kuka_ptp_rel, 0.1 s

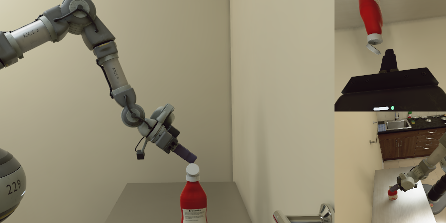R joints -34 56 -14 108 13 -31 9, 623 195 237, 77 10 -63, -12 99 0, 0. Torso joints 341. Camera 627 -846 499, -7 99 -11, 100 7 -4

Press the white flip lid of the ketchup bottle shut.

PTP_REL {A1 0.59, A2 -0.19, A3 0.14, A4 0.25, A5 -0.64, A6 -0.17, A7 0.11}
GRIP(1.2)
